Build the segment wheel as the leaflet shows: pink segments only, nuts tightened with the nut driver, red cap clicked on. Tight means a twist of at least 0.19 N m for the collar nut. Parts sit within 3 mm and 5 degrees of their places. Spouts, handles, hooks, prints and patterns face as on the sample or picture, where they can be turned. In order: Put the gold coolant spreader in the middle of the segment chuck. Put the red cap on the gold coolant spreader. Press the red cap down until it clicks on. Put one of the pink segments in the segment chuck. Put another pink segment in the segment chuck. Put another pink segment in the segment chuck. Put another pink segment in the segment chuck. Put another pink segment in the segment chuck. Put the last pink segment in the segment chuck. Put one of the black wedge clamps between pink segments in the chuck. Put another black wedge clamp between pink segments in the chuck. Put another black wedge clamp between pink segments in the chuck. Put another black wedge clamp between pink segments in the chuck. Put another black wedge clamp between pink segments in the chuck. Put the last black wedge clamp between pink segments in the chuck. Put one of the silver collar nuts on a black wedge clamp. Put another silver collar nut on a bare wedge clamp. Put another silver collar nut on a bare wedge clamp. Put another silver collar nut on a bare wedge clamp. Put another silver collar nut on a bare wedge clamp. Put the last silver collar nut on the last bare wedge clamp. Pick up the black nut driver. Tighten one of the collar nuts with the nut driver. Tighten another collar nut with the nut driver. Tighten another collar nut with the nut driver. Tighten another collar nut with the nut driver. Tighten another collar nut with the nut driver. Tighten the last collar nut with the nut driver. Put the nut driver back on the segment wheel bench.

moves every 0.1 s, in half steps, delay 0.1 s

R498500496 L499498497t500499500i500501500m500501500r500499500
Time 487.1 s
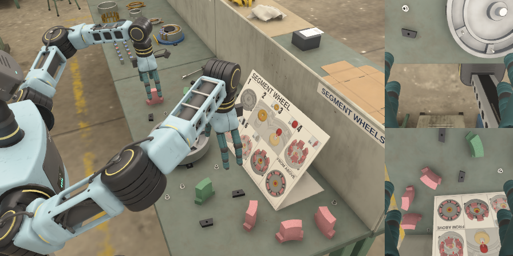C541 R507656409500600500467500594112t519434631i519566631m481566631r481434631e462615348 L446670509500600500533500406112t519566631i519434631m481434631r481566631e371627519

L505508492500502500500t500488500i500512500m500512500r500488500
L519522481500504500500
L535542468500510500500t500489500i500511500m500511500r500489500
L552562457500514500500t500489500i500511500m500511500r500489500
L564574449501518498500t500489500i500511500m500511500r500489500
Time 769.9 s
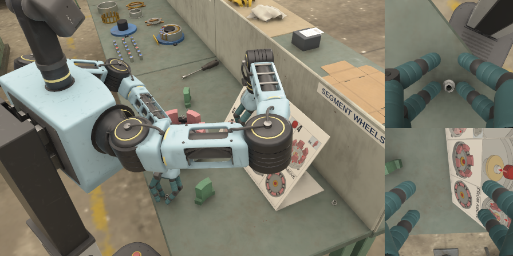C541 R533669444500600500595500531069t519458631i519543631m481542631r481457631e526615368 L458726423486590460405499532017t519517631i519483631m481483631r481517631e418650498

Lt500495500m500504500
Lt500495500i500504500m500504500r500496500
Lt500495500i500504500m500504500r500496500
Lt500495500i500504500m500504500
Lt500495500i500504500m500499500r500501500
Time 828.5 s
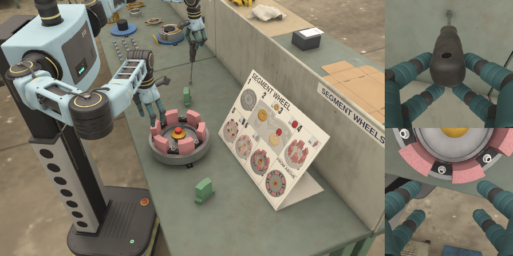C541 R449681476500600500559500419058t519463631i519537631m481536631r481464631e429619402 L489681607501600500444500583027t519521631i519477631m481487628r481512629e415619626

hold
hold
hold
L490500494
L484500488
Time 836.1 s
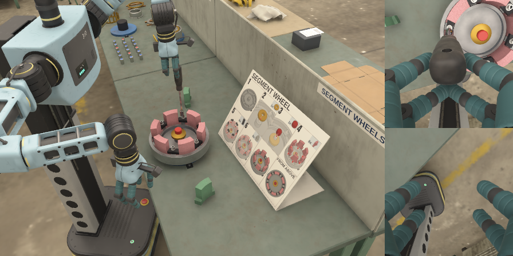C541 R447681393500600500461500408058t519463631i519537631m481536631r481464631e372621375 L467658509502600502505502400025t519520631i519479631m481495626r481505626e444580578

hold
hold
L502500506
Lt500475489i499540477m500520487r500479487
L496498502500502500500
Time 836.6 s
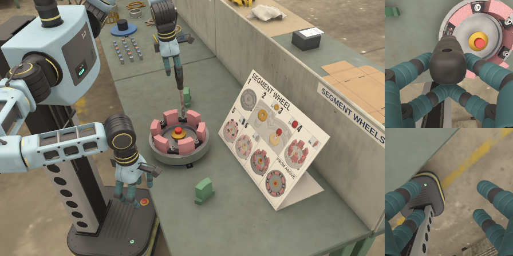C541 R447681393501600500461500408058t519463631i519537631m481536631r481464631e372621375 L469657509504600501519501402025t519520631i519479631m481495626r481505626e438571573

L494502504500516500500
L496506508500536500500
L498508514500576500500
R500498504 L500506522500616498500e516532542
L504502524500644498500e519540550
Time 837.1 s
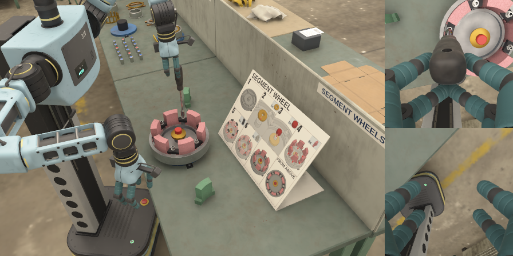C541 R447681393501600500461500408058t519463631i519537631m481536631r481464631e372621375 L468658510504600501503501400025t519520630i519479631m481495626r481505626e439572574

L506502526500658500500e521546552
L512502524500664500500e524552548
L516502520500666500500e524552542
L522502516500666500500e524552532
L524502512500666500500e524550520
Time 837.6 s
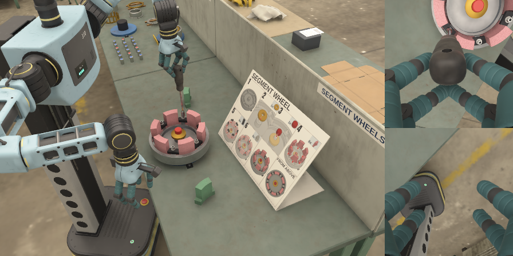C541 R447681393501600500461500408058t519463631i519537631m481536631r481464631e372621375 L470658514503600497416501446025t519520630i519479631m481495626r481505626e443581584

L524502506500666500500e526546510
L524502500500666500500e526542500
L522502494500668500500e528540490
L520502488500668500500e528536482
L516502484500668500500e528534476
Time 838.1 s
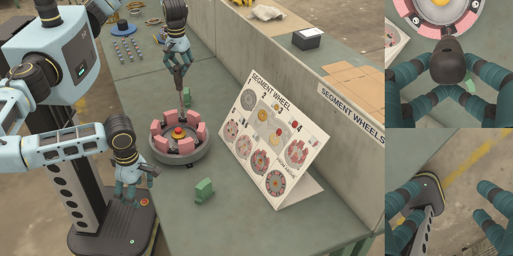C541 R447681393501600500461500408058t519463631i519537631m481536631r481464631e372621375 L475658514498600496414501552025t519520630i519479631m481495626r481505626e447589587

L512502480500666498500e526530472
L506502478500666498500e524528470
L500502476500666500500e522524468
L494500476500668500500e520522470
L490500478500668500500e518520472
